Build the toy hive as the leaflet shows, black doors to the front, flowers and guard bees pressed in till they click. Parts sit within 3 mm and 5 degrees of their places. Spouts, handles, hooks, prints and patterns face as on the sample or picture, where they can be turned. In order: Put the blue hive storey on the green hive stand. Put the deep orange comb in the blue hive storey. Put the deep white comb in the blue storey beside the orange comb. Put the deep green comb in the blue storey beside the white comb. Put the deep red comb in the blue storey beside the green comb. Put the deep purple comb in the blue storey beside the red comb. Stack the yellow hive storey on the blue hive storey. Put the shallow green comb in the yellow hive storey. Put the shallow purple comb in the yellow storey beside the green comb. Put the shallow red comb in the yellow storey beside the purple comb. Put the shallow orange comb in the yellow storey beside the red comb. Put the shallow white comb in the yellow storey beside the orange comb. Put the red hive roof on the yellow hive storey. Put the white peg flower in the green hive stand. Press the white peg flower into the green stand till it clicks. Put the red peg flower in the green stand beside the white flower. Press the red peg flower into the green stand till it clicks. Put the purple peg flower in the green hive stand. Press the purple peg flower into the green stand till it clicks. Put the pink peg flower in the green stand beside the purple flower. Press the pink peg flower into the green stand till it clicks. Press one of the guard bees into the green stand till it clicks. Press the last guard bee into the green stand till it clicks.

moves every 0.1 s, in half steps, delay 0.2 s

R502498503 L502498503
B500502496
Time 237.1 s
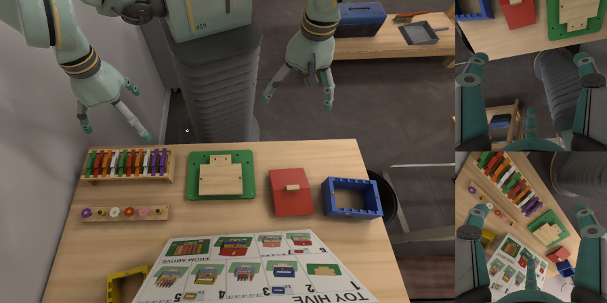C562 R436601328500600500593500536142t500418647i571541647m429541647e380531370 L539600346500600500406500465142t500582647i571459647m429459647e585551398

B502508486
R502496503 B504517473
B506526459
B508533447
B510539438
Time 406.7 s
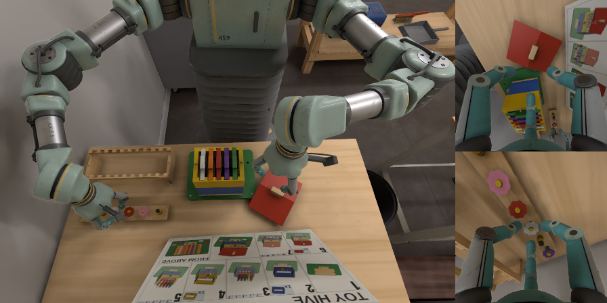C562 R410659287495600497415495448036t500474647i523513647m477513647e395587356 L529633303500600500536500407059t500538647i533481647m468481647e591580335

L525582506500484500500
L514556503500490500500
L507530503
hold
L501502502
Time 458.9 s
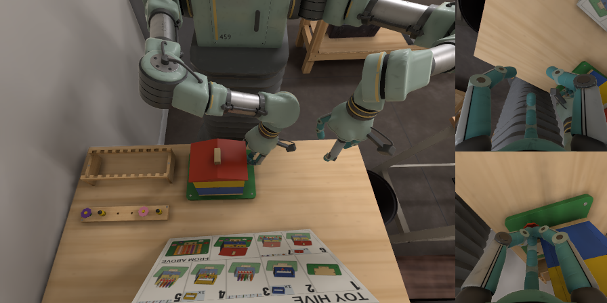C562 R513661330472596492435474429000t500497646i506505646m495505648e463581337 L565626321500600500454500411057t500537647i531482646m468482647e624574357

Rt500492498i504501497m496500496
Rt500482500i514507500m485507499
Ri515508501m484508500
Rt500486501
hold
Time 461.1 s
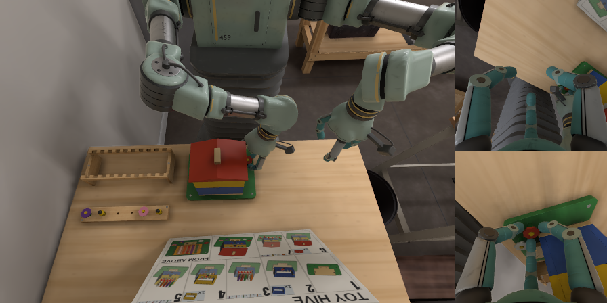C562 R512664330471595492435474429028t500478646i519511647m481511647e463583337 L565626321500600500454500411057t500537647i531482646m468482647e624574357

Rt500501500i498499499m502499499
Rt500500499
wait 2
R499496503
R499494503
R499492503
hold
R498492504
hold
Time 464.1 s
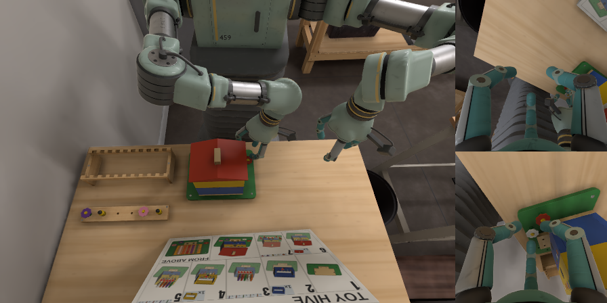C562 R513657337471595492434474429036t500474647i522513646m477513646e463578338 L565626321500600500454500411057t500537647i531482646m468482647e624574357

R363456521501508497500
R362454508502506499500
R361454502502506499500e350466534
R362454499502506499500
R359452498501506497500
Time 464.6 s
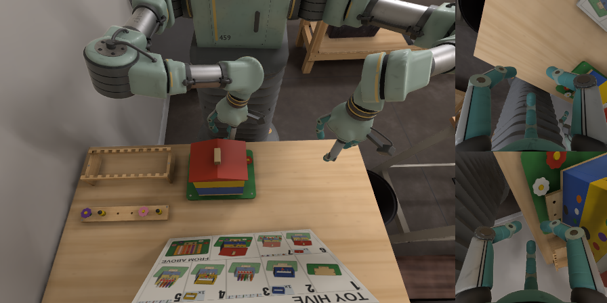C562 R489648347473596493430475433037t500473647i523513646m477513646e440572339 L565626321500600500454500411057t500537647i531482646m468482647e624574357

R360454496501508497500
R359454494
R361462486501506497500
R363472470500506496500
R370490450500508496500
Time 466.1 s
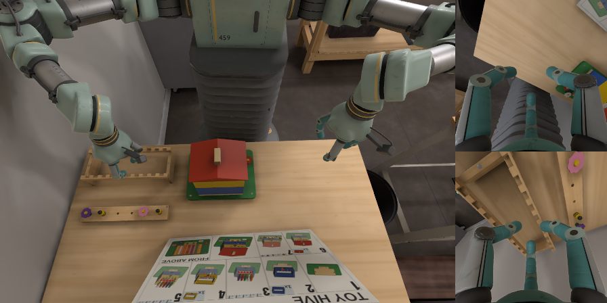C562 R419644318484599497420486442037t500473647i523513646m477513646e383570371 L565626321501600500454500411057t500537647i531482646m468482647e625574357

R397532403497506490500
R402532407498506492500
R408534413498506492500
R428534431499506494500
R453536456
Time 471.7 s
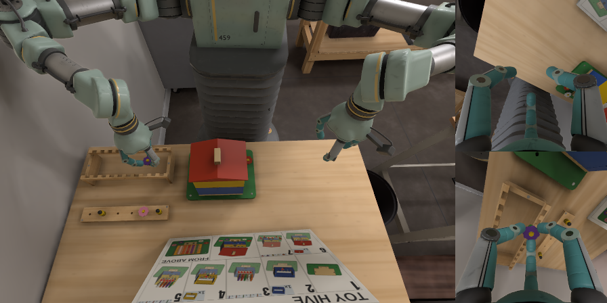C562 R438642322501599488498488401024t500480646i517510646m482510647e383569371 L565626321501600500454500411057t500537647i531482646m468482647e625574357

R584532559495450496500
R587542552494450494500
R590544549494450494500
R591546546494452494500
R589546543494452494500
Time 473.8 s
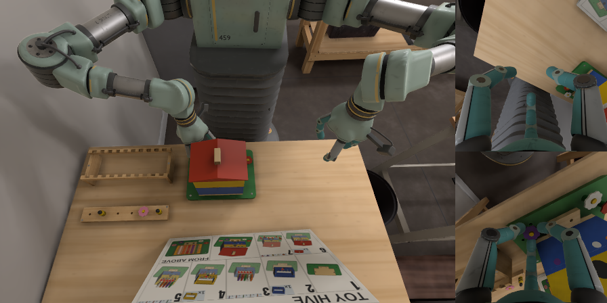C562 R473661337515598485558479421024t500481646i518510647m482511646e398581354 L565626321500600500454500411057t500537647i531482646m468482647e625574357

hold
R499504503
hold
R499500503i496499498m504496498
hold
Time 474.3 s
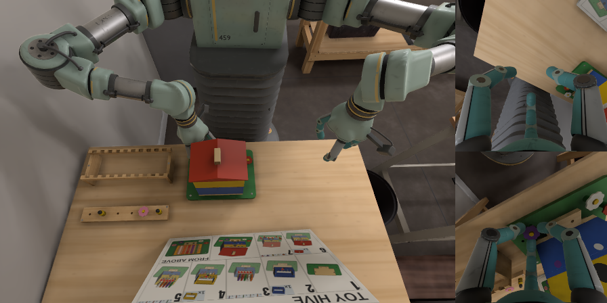C562 R473662337515598485558479421024t500481646i518510647m482511646e399582354 L565626321500600500454500411057t500537647i531482646m468482647e625574357

hold
R499500503t500509496i488494494m512493493
Rt500511495i486492493m514492492
Rt500503498i496498498m505497498
R501500502t500499500i501501500m498501501
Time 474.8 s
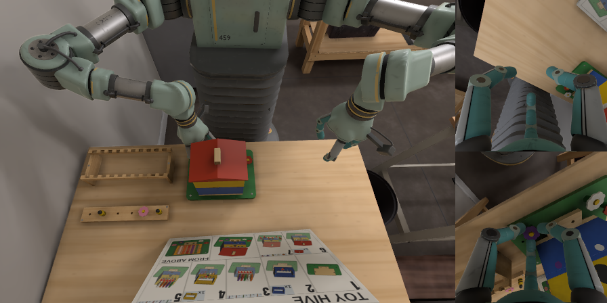C562 R473663337515598485558479421023t500481646i517510646m482510646e399582354 L565626321500600500454500411057t500537647i531482646m468482647e625574357

Rt500497501i503502501m497502501
Rt500496500i503502500m496502500
hold
Ri502501500m499501500
Rt500498500
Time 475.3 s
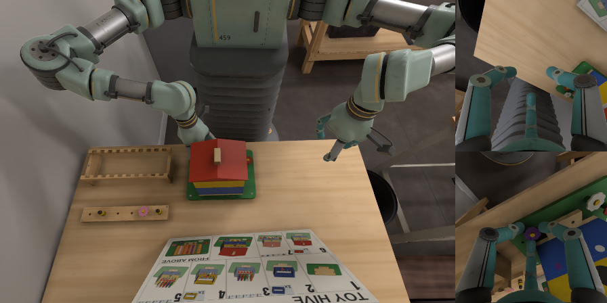C562 R473663337515598485558479421029t500478647i520512646m480511646e399582354 L565626321500600500454500411057t500537647i531482646m468482647e625574357

R498496501
R498488501
R500480500
R503476501496500498500
R504478500495500496500
hold
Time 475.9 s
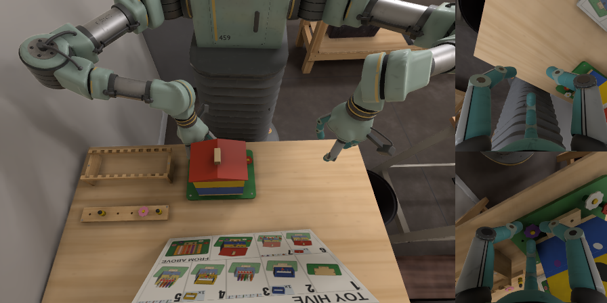C562 R473662337515598485558479421033t500475646i521513646m479512646e399581354 L565626321500600500454500411057t500537647i531482646m468482647e625574357

R502492499
hold
Rt500503500i497498500m503498500
Rt500504500m504498500
Rt500504500i496497500m504498500
Rt500504500i496498500m504498500
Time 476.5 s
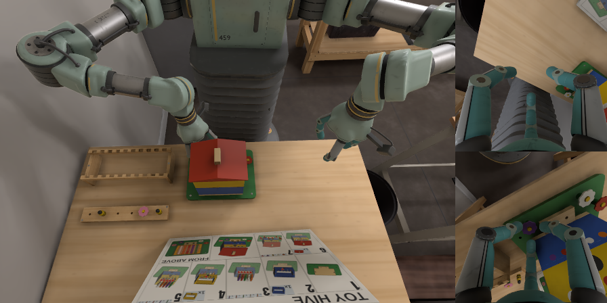C562 R474660336517597483557477421033t500476646i521512646m479512646e398580354 L565626321500600500454500411057t500537647i531482646m468482647e625574357

Rt500504500i496498500m504498500
Rt500504500i496498500m504498500
Rt500504500i496497500m504498500
Rt500504500i496497500m504497500
Rt500504500i496497500m504497500
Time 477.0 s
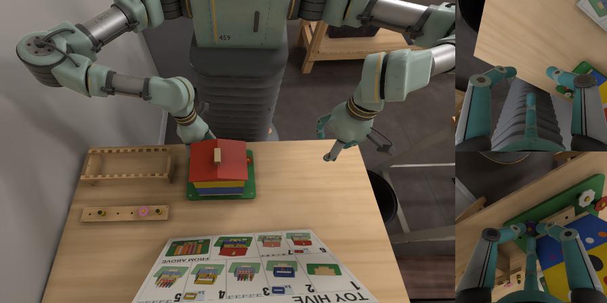C562 R474660336517597483557477421019t500482646i515509646m485509647e398580354 L565626321500600500454500411057t500537647i531482646m468482647e625574357

Rt500504500i496498500m504497500
Rt500504500i496498500m505498500
Rt500504500i496498500m505498500
Rt500504500i495497500m505498500
Rt500504500i495497500m505497500
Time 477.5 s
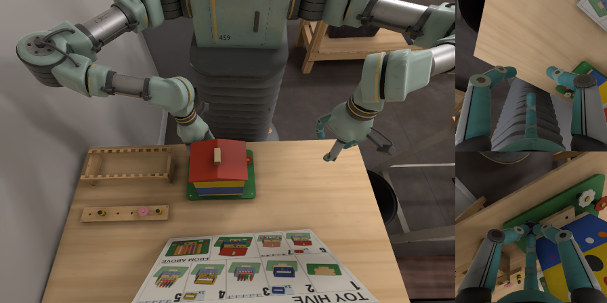C562 R474660336517597483557477421008t500487646i510506647m490506647e398580354 L565626321500600500454500411057t500537647i531482646m468482647e625574357

Rt500504501
R499500503t500503500i498499499m502499499
R499504503t500505498i493496496m507496496
R499508503t500505497i492496496
R499510503
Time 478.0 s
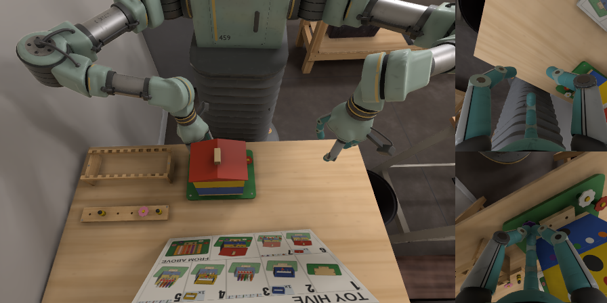C562 R474660336517597483557477421000t500492648i507504648m493504648e398580354 L565626321500600500454500411057t500537647i531482646m468482647e625574357

R498512501t500509495i487492492m513492492
R498514501t500519488i474485480m526485480
R500516500t500527481i464479466m535479466
R500516500t500528480i464479465m536479465
Rm535479465
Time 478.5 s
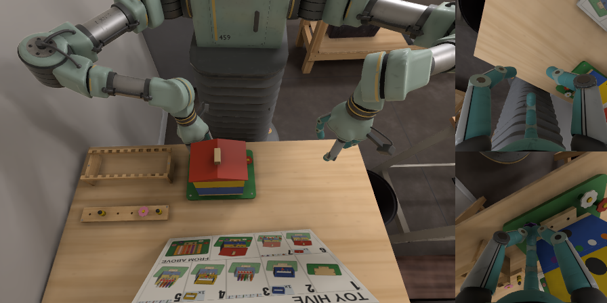C562 R474661337517597483557476422000t500494646i506504647m495504647e398581354 L565626322500600500454500411057t500537647i531482646m468482647e625574357

Rt500524484i468481471m532480471
R501508502t500520487i472483476m528483476
R501502502t500516490i476486482m524485482
R501494502t500512493i481489487m519488487
R501488502t500510495i484490490m516490490
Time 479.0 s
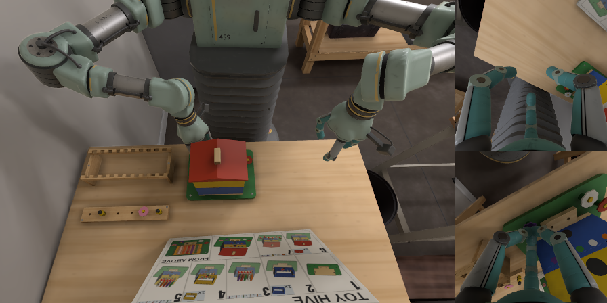C562 R474661337517597483557476422000t500495646i505503647m495504647e398582354 L565626322500600500454500411057t500537647i531482646m468482647e624574357

Rt500503497i491495493m509494493
R499488503t500491500i505503498m495502498
Rt500483500i515509499m485508499
Rt500483501i515509500m485509500
hold
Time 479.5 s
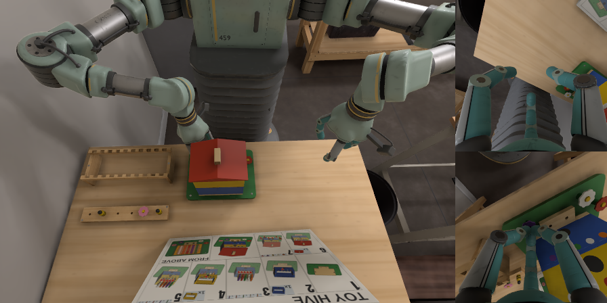C562 R474660336517597484557477421000t500492646i507503647m494503647e398581354 L565626321500600500454500411057t500537647i531482646m468482647e625574357

hold
Rt500499500m497502500
Ri501501500
hold
hold
R499502503
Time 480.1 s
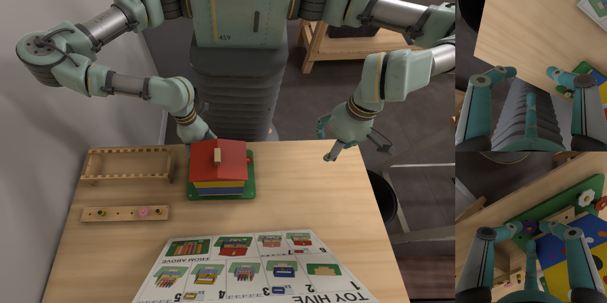C562 R474659336517597483557477421034t500475647i522512647m478512646e398580354 L565626321500600500454500411057t500537647i531482646m468482647e625574357

R499508503
R499516503
R499520503
R499518503
R499514503
R499508503
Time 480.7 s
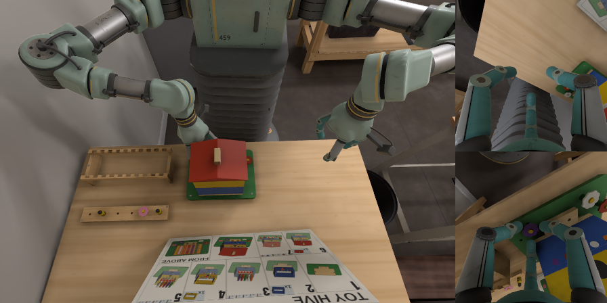C562 R474662337517597484557477421034t500475647i522513647m478513646e398582354 L565626321500600500454500411057t500537647i531482646m468482647e625574357

R499504503
hold
Rt500505500i496498500m503498500
Ri496497500m504498500
Rt500505500i496497500m504498500
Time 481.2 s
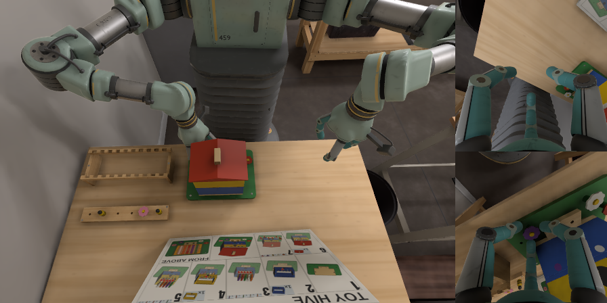C562 R474664337517597483557477421034t500475647i522513647m478513646e398583354 L565626321500600500454500411057t500537647i531482646m468482647e625574357

Rt500505500i495497500m504498500
Rt500505500i499500500m504498500
Rt500501499i498499499m501499499
Rm501499499
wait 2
R499496503
R499494503
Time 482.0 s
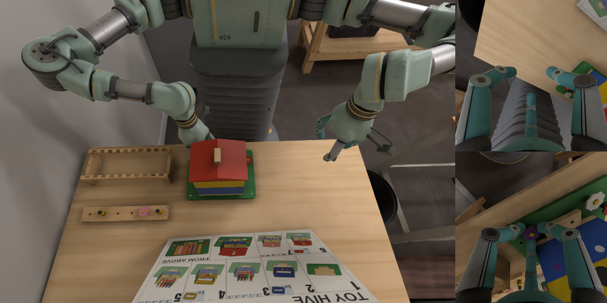C562 R474664337517597483557477421025t500480646i518510647m482510647e398583354 L565626321500600500454500411057t500537647i531482646m468482647e625574357

R499492503
hold
Rm502500499
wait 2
Rt500501500m501500500
Ri499500500m500499500
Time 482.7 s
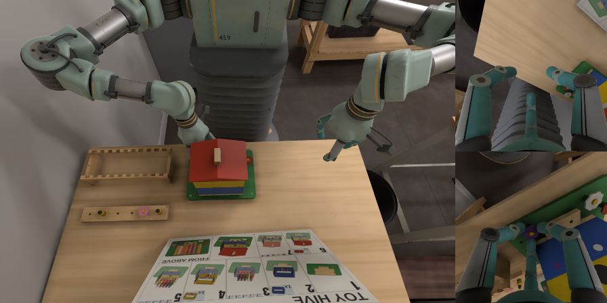C562 R474663337517597483557477421025t500480647i518510647m482511646e398583354 L565626321500600500454500411057t500537647i531482646m468482647e625574357

Rt500499500i501500500m499500500
Rt500498500i502501500m498501500
Rt500496500i504502500m497502500
hold
Rt500497500
hold
R499494503
R496484505
R492470510500502500500t500498500i502501500m498501500
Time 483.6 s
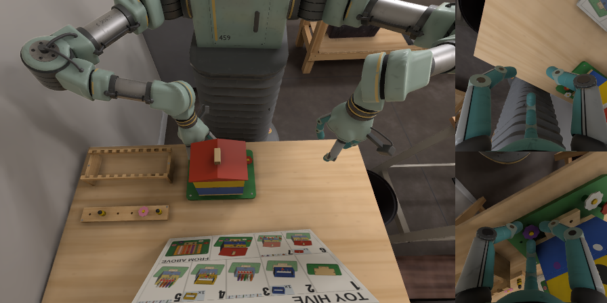C562 R474663337517597483557477421033t500475647i521512647m479512646e398583354 L565626321500600500454500411057t500537647i531482646m468482647e625574357

R481460523500506500500
R469456535500514500500t500499500i501501500
R464460533503526501500
R462468523503538501500
R464472510504546502500
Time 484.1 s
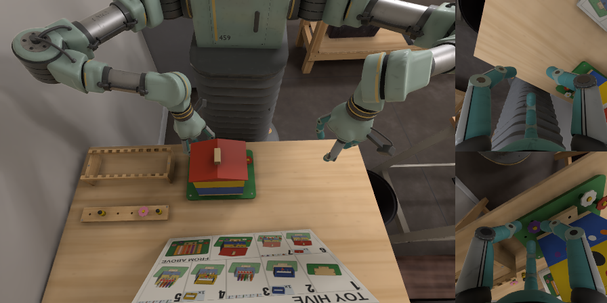C562 R472658339516597483555477420037t500473647i523513647m477513647e396580356 L565626321500600500454500411057t500537647i531482646m468482647e625574357

R465476504504550502500
R467476503505552504500
R467478503505552504500
R467478503505552504500
R467478503504552502500
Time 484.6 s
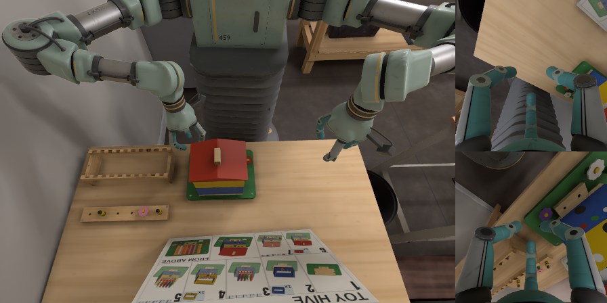C562 R464653341510598481530479407037t500474647i523513647m477513647e391577360 L565626321500600500454500411057t500537647i531482646m468482647e625574357

R469476502504552502500
R469476502504552502500
R468478498505552501500
R471482494505552501500
R472486489505552501500
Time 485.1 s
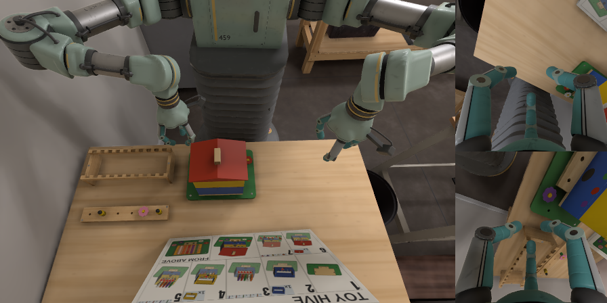C562 R457648342501598483492483402037t500474647i523513647m477513647e390575362 L565626321501600500454500411057t500537647i531482646m468482647e625574357

R475490482504552500500
R476492475503550501500
R476496472504550500500
R477496469503550498500
R477496469503552498500
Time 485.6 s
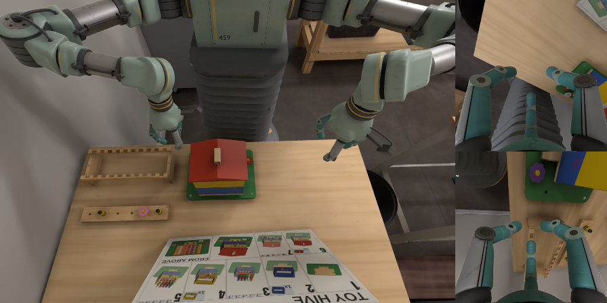C562 R452646339496599486461486409037t500474647i523513647m477513647e388574364 L565626321500600500454500411057t500537647i531482646m468482647e625574357

R479496468502552499500
R477496469503552501500
R479498468503552501500
R479496468503552498500
R479496468503552498500
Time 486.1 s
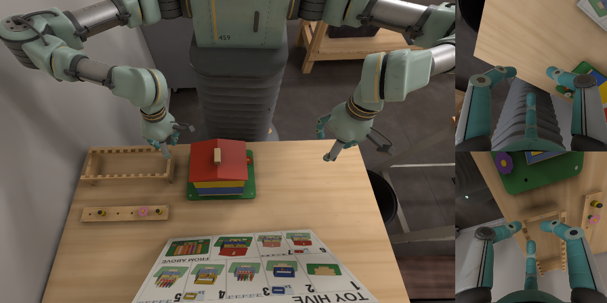C562 R448646333492599491432488428037t500474647i523513647m477513647e388576364 L565626321501600500454500411057t500537647i531482646m468482647e625574357

R477496469503552498500
R477496469502552499500
R477496469501552497500
R477496469501552497500
R477498469501550497500
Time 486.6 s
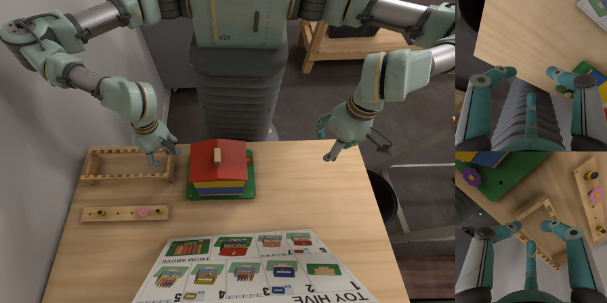C562 R443646325491600497409491459037t500474647i523513647m477513647e388577363 L565626321501600500454500411057t500537647i531482646m468482647e625574357

R477498469501550497500
R477496469501552497500
R477496469501552497500
R477496469501552497500
R479496468501552497500
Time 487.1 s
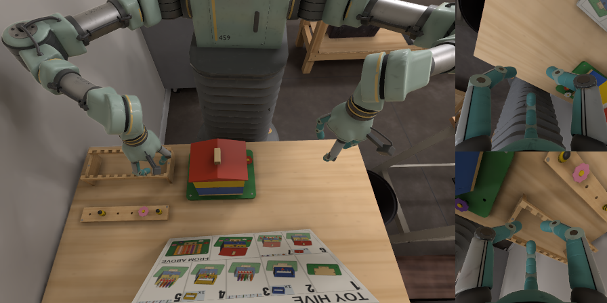C562 R439646319493600501400493494037t500474647i523513647m477513647e388579363 L565626321501600500454500411057t500537647i531482646m468482647e625574357

R479496468501552497500
R480498470500552496500
R481500469498552497500
R486504469498552497500
R489506467499552498500
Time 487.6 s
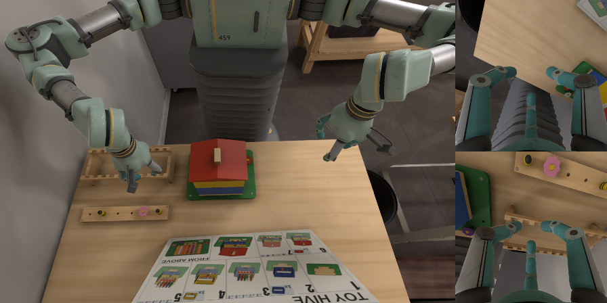C562 R435645313496600503403495526037t500474647i523513647m477513647e389581362 L565626321501600500454500411057t500537647i531482646m468482647e625574357

R492510467499550498500
R494512466496550498500
R496512465496550498500
R497514467496552498500
R497512467498552497500
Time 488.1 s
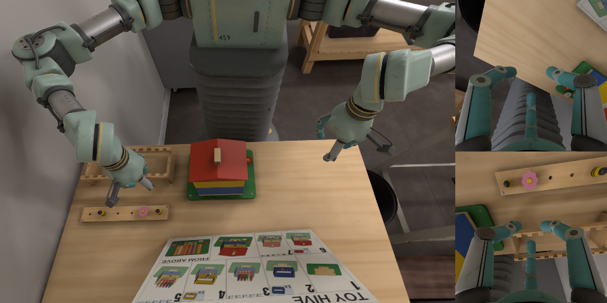C562 R433647305499600503420497560037t500474647i523513647m477513647e391584360 L565626321501600500454500411057t500537647i531482646m468482647e625574357

R497512467498552497500
R497512467498552497500
R497512467496552498500
R497514467496552498500
R497514467496552498500
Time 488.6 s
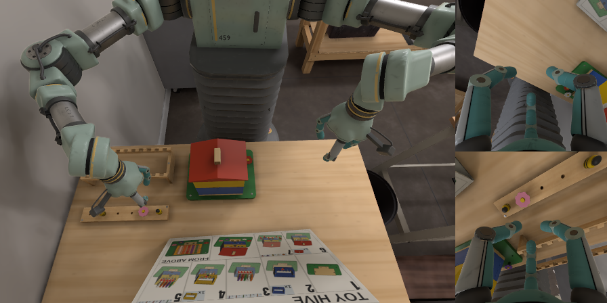C562 R432650298502600502446500584037t500474647i523513647m477513647e393587358 L565626321501600500454500411057t500537647i531482646m468482647e625574357

R497512467496552498500
R497512467498550497500
R495514468499548498500
R497518472499544498500
R499526479497534499500
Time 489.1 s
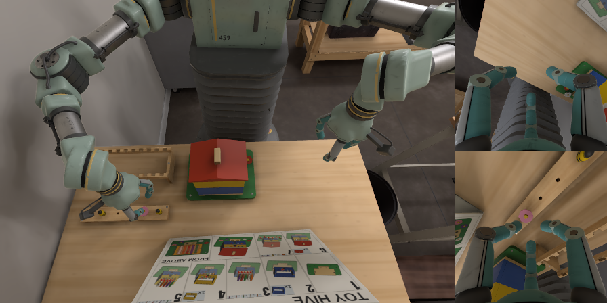C562 R432653292504600499476502597037t500474647i523513647m477513647e397591355 L565626321501600500454500411057t500537647i531482646m468482647e625574357

R498530489
R500524496497510499500
hold
hold
R499498503500500500500
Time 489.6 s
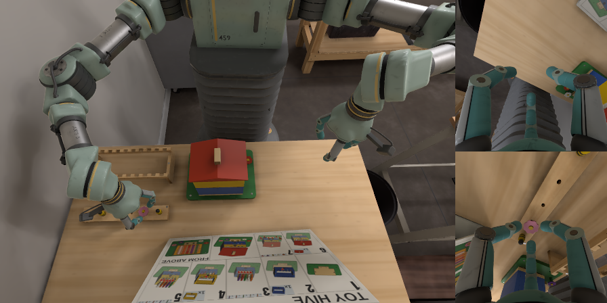C562 R431659288504600497498503600037t500474647i523513647m477513647e399595354 L565626321501600500454500411057t500537647i531482646m468482647e625574357

hold
hold
R501504502
R501512502
R501520502
R499522503
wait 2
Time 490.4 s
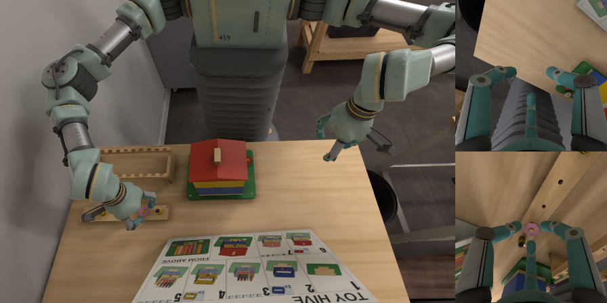C562 R431661287505600497498503600037t500474647i523513647m477513647e400597353 L565626321501600500454500411057t500537647i531482646m468482647e625574357

hold
Rt500505500i496498500m504498500
Ri495497500
Rt500505500m504498500
Rt500505500i495497500m504497500
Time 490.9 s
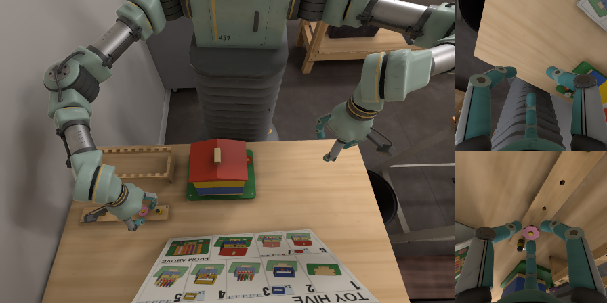C562 R431663287505600497498503600037t500474647i523513647m477513647e400598354 L565626321501600500454500411057t500537647i531482646m468482647e625574357

Rt500505500i495497500m504497500
Rt500501500i495497500m504497500
Rt500503498i496497497m504498498
Rt500504498i495497497m505498497
Ri496498497m504498497
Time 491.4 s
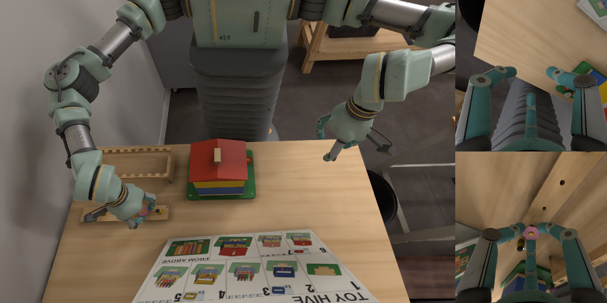C562 R431663287505600497498503600025t500480647i517510648m481511647e400598354 L565626321501600500454500411057t500537647i531482646m468482647e625574357

hold
R501498502
hold
R501496502
R500484504
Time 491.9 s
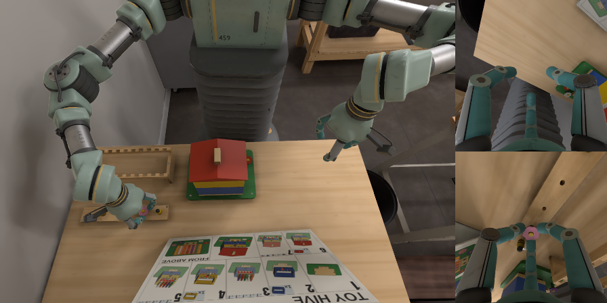C562 R431663287505600497498503600024t500480647i517510647m482511646e400598354 L565626321501600500454500411057t500537647i531482646m468482647e625574357

R502466508
R510440524500502500500
R521422546501504497500
R534416573501508495500e463474527
R545418594502510492500e454480537
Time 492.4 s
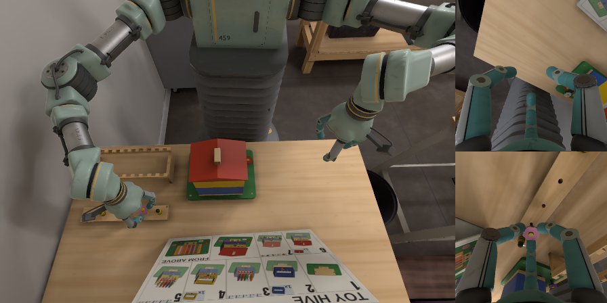C562 R432659288505600497498503600024t500480647i517510647m482511646e399596354 L565626321501600500454500411057t500537647i531482646m468482647e625574357

R550422607501512490500
R554426612501512490500
R556432616501512490500
R557442622503512489500
R559456626503512489500
